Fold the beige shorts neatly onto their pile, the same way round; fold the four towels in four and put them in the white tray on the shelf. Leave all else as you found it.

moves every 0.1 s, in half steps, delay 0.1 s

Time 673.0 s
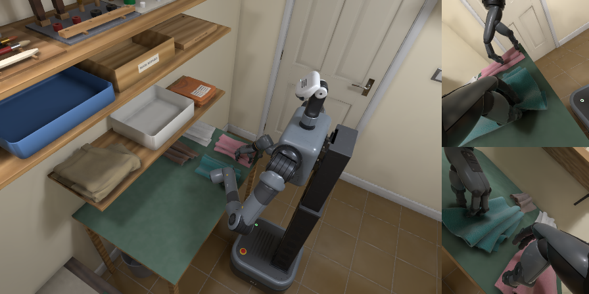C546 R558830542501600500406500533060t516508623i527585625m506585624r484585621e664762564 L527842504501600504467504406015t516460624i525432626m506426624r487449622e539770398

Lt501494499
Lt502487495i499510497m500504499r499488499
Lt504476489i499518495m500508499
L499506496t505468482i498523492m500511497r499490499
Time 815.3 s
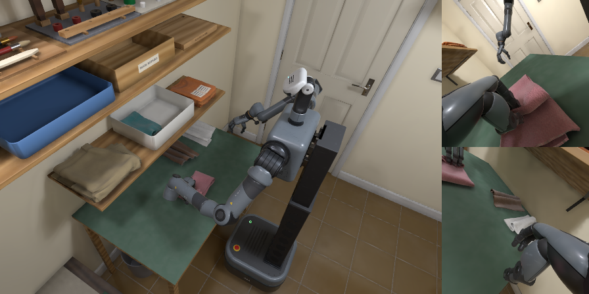C546 R550822601495600500400495503048t517514624i527579625m506579624r485579621e649724595 L480837487516595529453533418007t517470623i524449625m506445625r487443622e523768406

L496498496491500505500i502484499m500488499e492490491
L497500494491500505500t500503500i501494499m500495499
L499500496490500507500i500500499
L499500496489500505500
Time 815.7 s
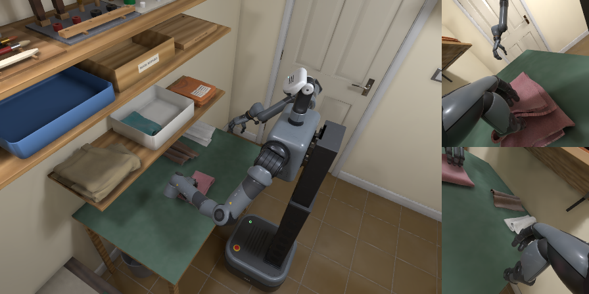C546 R550822601495600500400495503048t517514624i527579625m506579624r485579621e649724595 L479837486512597521452524416038t517480624i526426625m506427624r485427621e522766404

L499500496490500504500i500501500
L497500497494500503500
hold
hold
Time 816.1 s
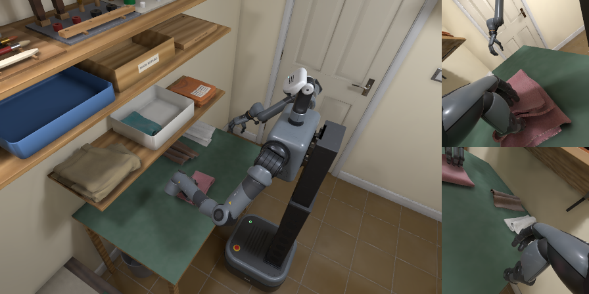C546 R550822601495600500400495503048t517514624i527579625m506579624r485579621e649724595 L479838485509599515451517414037t517480624i526427625m506427625r485427621e522765403

hold
L493500487496500504500
L485500473490500507500
L481500465490500507500
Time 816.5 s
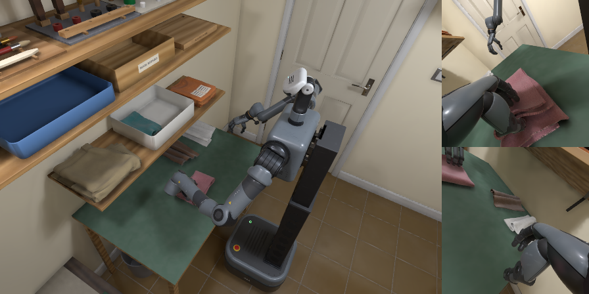C546 R550822601495600500400495503048t517514624i527579625m506579624r485579621e649724595 L478838483507599512451514414037t517480624i526427625m506427625r485427621e522765403

L479500465490500507500
L477500464
L479500462494500503500
L480500464
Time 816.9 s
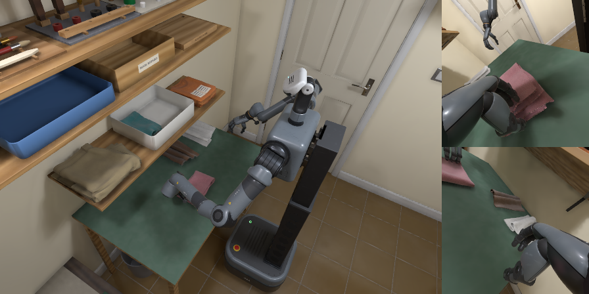C546 R550822601495600500400495503048t517514624i527579625m506579624r485579621e649724595 L473838475503600506451507413037t517480624i526427625m506427625r485427621e521763400

L480496467499500501500
L483486470497500503500
L487478474494498503500
L492468483494498503500
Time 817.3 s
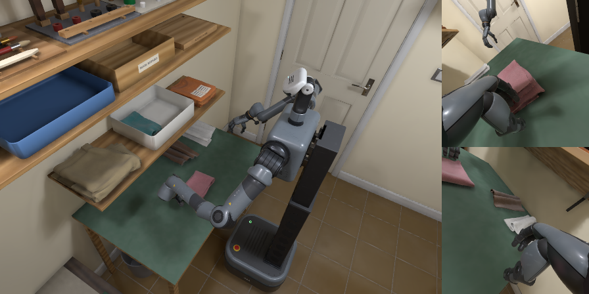C546 R550822601495600500400495503048t517514624i527579625m506579624r485579621e649724595 L469836468501600504451504413037t517480624i526427625m506427625r485427621e520760398

L496462490494498503500
L500462500494498503500
L505464509494498503500
L512464519497498503500
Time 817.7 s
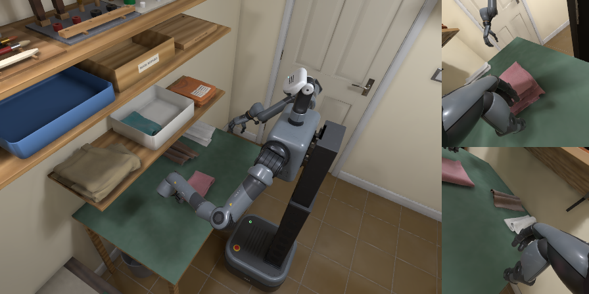C546 R550822601495600500400495503048t517514624i527579625m506579624r485579621e649724595 L469828466499600499452499412037t517480624i526427625m506427625r485427621e520757394

L515466525497498503500
L511480517496498501500
hold
hold
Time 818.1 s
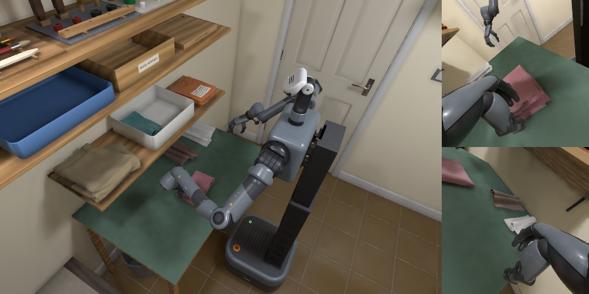C546 R550822601495600500400495503048t517514624i527579625m506579624r485579621e649724595 L471822470498600497454496412036t517480624i526427625m506427625r485427621e520755392

hold
L513498523t500505500i501495500m500495500r500495500
L527496546499502501500t500506500i501494500m500494500r499494500
L532496558
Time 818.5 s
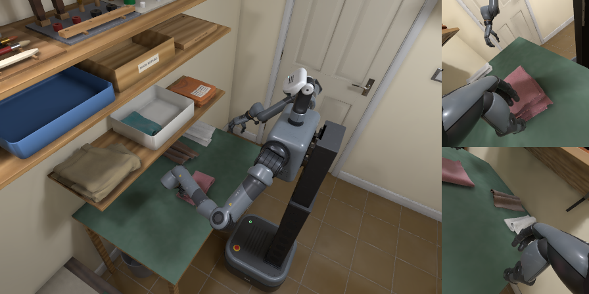C546 R550822601495600500400495503048t517514624i527579625m506579624r485579621e649724595 L473822473498600497453496412041t517482624i526425625m506424625r485424621e520756393

L532496558
L532498555499500501500i500499500
L531500553
L532500555499502501500
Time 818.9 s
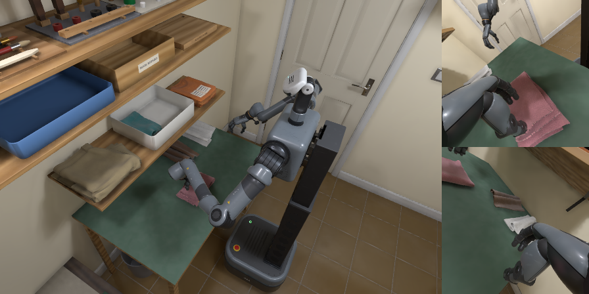C546 R550822601495600500400495503048t517514624i527579625m506579624r485579621e649724595 L479822485497600495453494412048t517485624i526421625m506421625r485421621e519759398

L534500556496502501500
L533502559497502503500
L535508561497502503500
L533510559497504503500
